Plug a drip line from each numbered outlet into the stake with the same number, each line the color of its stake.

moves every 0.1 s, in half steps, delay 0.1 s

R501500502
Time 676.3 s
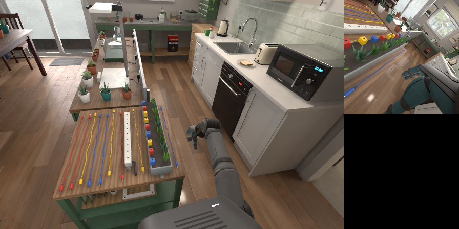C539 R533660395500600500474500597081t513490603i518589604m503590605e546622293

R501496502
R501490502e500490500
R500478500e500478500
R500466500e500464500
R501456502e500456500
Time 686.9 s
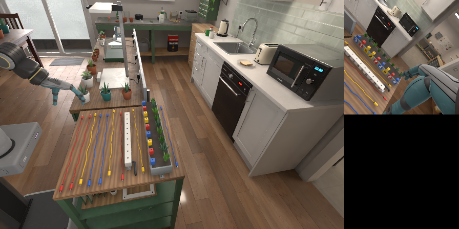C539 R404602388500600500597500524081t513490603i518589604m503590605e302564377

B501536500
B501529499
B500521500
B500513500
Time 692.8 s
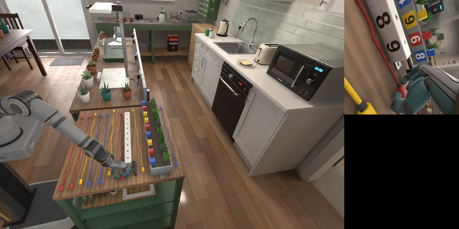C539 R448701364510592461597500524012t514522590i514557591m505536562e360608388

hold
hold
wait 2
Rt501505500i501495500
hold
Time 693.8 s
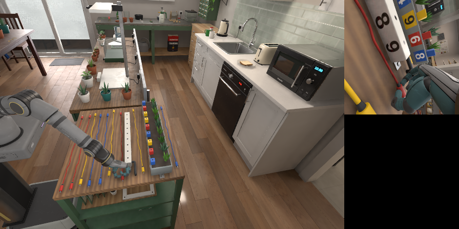C539 R448701364510592461597500524004t515527591i515551592m505536562e360607388

Rt500500499i500498499
Rt501506496i502494495m500500498
Rt501512493i502489492m500500497
Rt501513493i502489493
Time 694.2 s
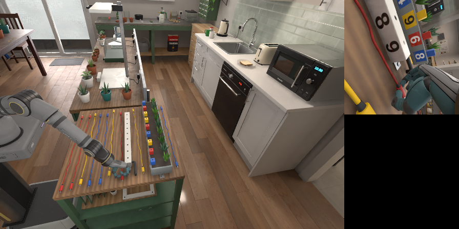C539 R448701364510592461597500524003t515527590i516548591m505536562e360607388

R498482501t502514494i501487493m500500497
R499450503m500500497
R500410507502502499500
R501376512507506495500m500500497
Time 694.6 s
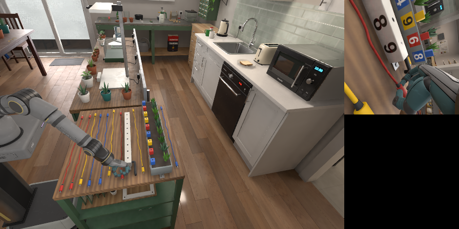C539 R448698365510592461597500524001t514528590i516548592m505536558e359605388

R499360520519514489500
R499360530534524482500
R497378538546532476500i503487491m500500498
R497402541551536472500
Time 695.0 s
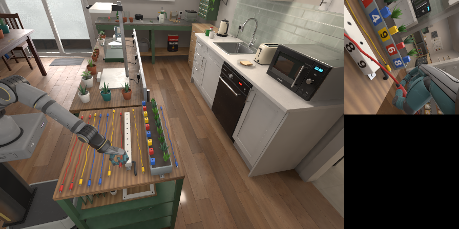C539 R448675368513594469598492517001t515528590i515548592m505536555e352592390

R498426543553536471500
R498444543552536470500m500501499
R498458543552536470500
R498468543553538471500
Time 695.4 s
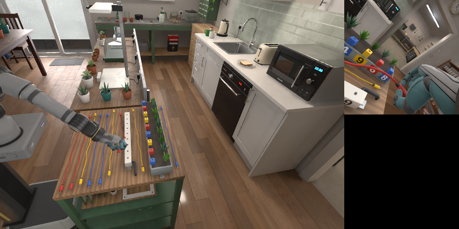C539 R448661377526597496596474489001t515528590i515548591m505537553e344583388

R496478544553538471500
R497488546553536471500
R497496546552536470500
R498504547553536468500e506522459
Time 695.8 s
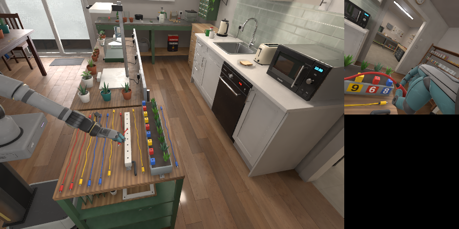C539 R448656385544588518584466458002t515528590i515548591m505537553e340581382

R497514548555538470500e517530464
R497520548553538471500
R495528549553536471500
R496538551552536470500
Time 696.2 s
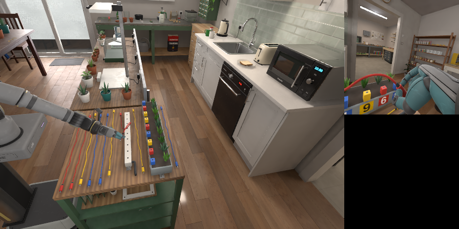C539 R448657394565570531565471430002t515528590i515548591m505537553e342585376

R496548551552536470500
R497560553552538470500
R498576550547534473500
R498594547540528477500
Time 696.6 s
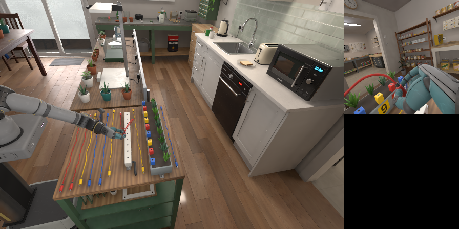C539 R448664403583545534543487411002t515528590i515548591m505537553e351596375

R499598537526518485500
R499586523513510491500
R498560511
R499532503
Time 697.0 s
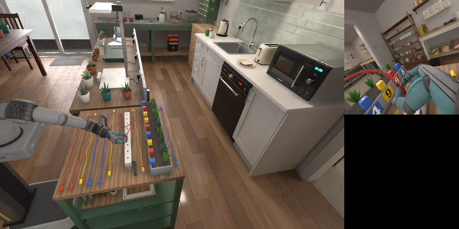C539 R448680410591530529530501405002t515528590i515548591m505537553e360613380

hold
hold
hold
hold
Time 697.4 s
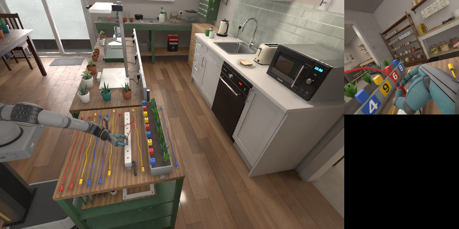C539 R448684411591529529530501405002t515528590i515548591m505537553e361617381

hold
hold
hold
hold
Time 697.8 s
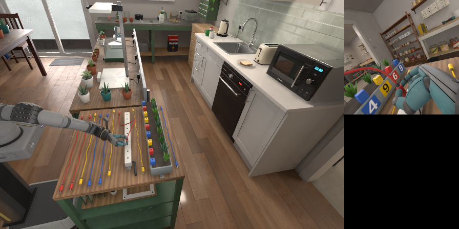C539 R448684411591529529530501405002t515528590i515548591m505537553e361617381

R499498498
hold
hold
R502498499
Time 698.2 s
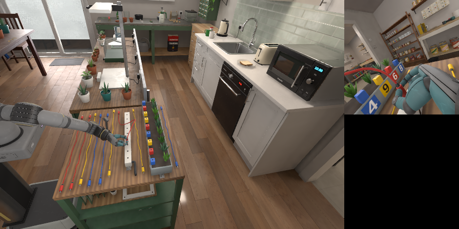C539 R448684411591529529530501405002t515528590i515548591m505537553e361617381

hold
hold
R500500500
hold
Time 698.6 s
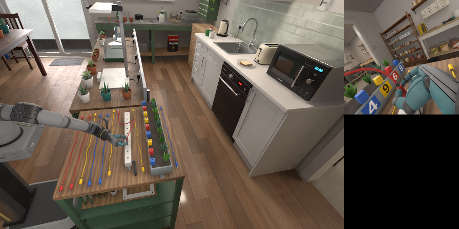C539 R448683411591529529530501405002t515528590i515548591m505537553e361617381

R500506500503500491500
R500512500508500476500
R498516501508500473500
R498516501
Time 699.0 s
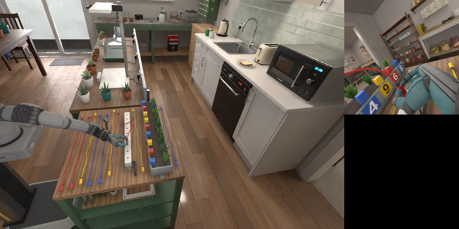C539 R448684411593524529530501405002t515528590i515548591m505537553e361619381

R499514498502500492500
R499512498
R500514500
R499516503
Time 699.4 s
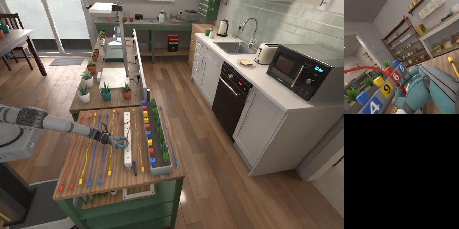C539 R448686411594515529530500405002t515528590i515548591m505537553e362624382

R499514503
hold
hold
hold
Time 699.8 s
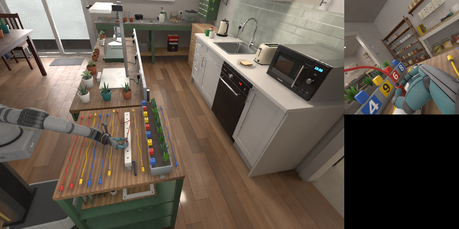C539 R448688411594515529530500405001t516529590i515548591m505537553e363625383

Rt500512495i503486491
hold
hold
hold
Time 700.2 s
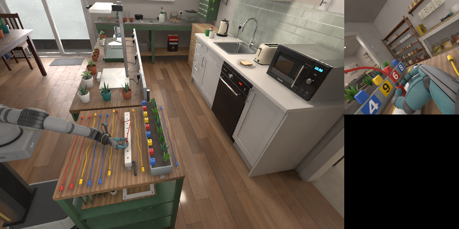C539 R448688411594515529530500405002t516529590i516548592m505537553e363625383

hold
hold
hold
hold
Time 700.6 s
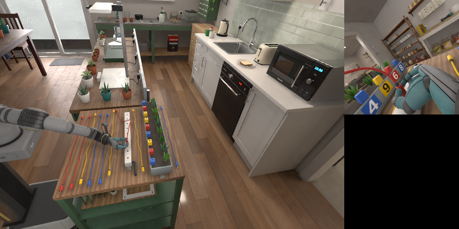C539 R448688411594515529530500405001t516529590i516548592m505537553e363625383

hold
hold
R499508503t501518490i504481485
R498514504t502521487i505479482
R498520504t502522487i505478482
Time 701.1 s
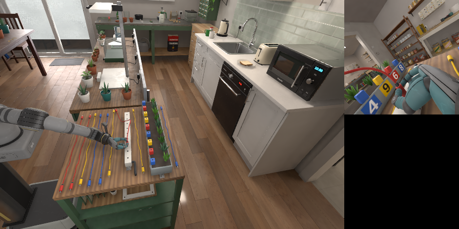C539 R448688411594515529530500405001t516529590i516548591m505537553e363625383

R498524504
R498526504
R498528504t502522485i505478483
R499524503
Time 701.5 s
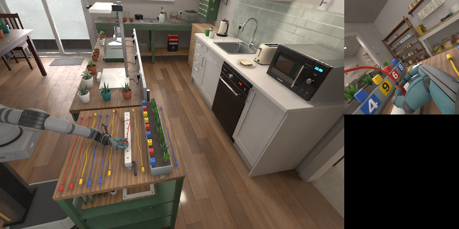C539 R448689411595514529530499404001t517530590i516548592m505537553e363626384

R498514501e498504494
R498504501e497498488
R500498500
R500496500
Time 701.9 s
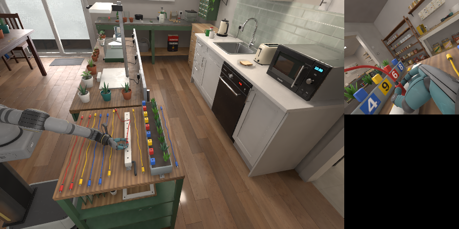C539 R448689411594515529530499405000t518530590i516548592m505537553e363627383

hold
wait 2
Rt501512493i503487492
Rt501500500i500499500
Rt500499500i500501500
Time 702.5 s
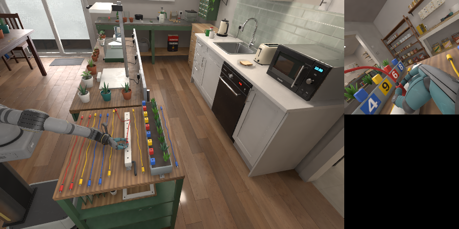C539 R448689411594515529530500405000t517530590i515549592m505537553e363626382

Rt500499500i500501500
Rt500498500i500502500
Rt500497500i500502500
Rt498492501i499508499m500499503
Ri499507499m500500505
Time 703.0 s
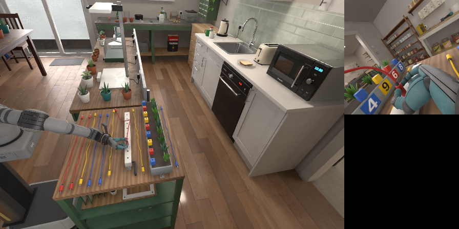C539 R448689411594515530530500405005t517527590i515552593m505537553e363626382

Rt498497500i499504499m500500505
Rm500500505
Ri500499500m500500505
hold
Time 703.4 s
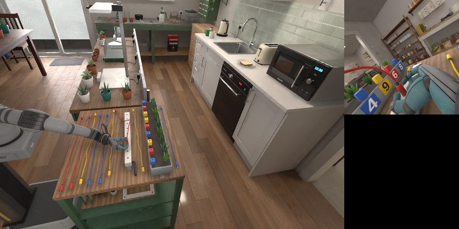C539 R448689411594515530530500405013t515521591i514558592m505537559e363626382

R484496494m500500502
R456488489
R433480490493490505500
R422474502482474510500
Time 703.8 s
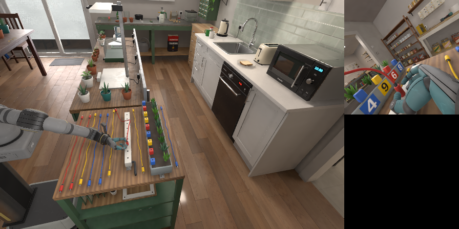C539 R445688410594515529530500405013t515522590i514557592m505537562e362624381

R426472519473458514500
R436476534467448515500
R449480549465446516500
R460482561462444516500
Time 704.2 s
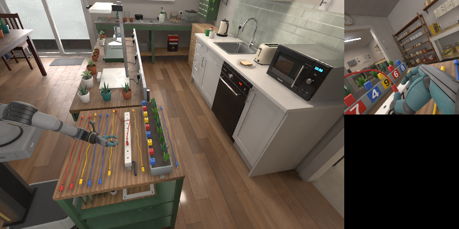C539 R432684413585527545549490414012t515522590i514557592m505537562e358611377

R463486574462444516500
R467488583464444518500
R470490591464444518500
R473492598464444518500
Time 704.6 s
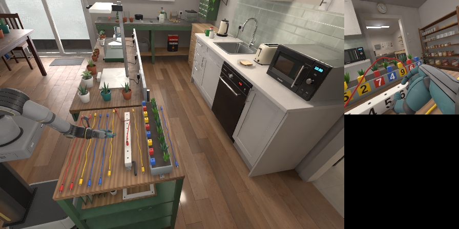C539 R424682426563547562576479439012t515522590i514557592m505537562e355600380

R474496607464444518500
R477498615464446518500
R477500622465446516500
R479504628465444516500
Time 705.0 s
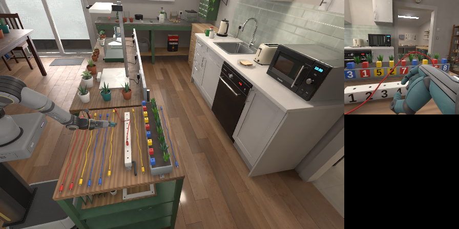C539 R418682445535567566594478473012t515522590i514557592m505537562e352592388

R479510633464444518500
R480514637464444518500
R480520637465446516500
R482528631467450515500
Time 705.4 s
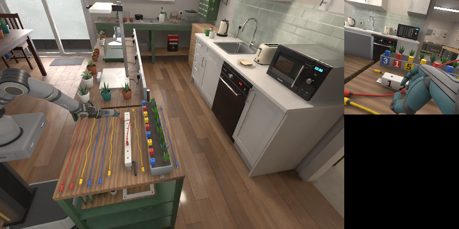C539 R414684468506582556599486510012t515522590i514557592m505537562e352590400

R486534607473458514500
R490538574481472511500
R494532541489484505500
R498520518
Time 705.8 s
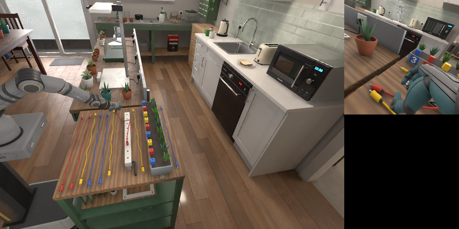C539 R410690487485591540593499537012t515522590i514557592m505537562e354597413

hold
hold
hold
R496500508
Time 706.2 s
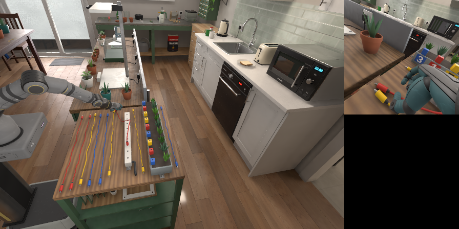C539 R410693490484591537592500540012t515522590i514557592m505537562e354600415

R491502518
R485506535500498500500
R482510541
R482514544500496500500
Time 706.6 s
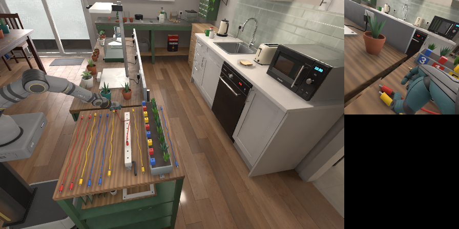C539 R408693494483591537591500540012t515522590i514557592m505537562e354600418

R482518544
R484524537
R486530529
R492528517
